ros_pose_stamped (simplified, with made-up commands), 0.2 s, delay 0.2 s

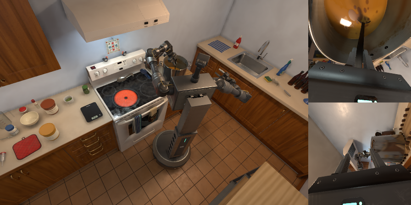R 419 -533 1174, 70 64 32, 28 16 -95, 60. L 575 -44 1216, -7 -51 -86, 60 -70 38, 21. Base. Camera -791 603 2302, 60 -20 -78, -22 -97 7
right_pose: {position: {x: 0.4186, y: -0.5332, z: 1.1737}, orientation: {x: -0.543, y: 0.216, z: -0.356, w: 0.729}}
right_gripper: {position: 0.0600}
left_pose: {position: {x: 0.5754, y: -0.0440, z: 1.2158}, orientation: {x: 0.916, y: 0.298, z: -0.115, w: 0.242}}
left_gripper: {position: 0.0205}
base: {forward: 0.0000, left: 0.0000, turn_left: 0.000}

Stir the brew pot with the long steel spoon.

right_pose: {position: {x: 0.4182, y: -0.5330, z: 1.1739}, orientation: {x: -0.543, y: 0.215, z: -0.356, w: 0.729}}
left_pose: {position: {x: 0.6015, y: -0.0249, z: 1.2127}, orientation: {x: 0.921, y: 0.310, z: -0.056, w: 0.229}}
left_gripper: {position: 0.0000}
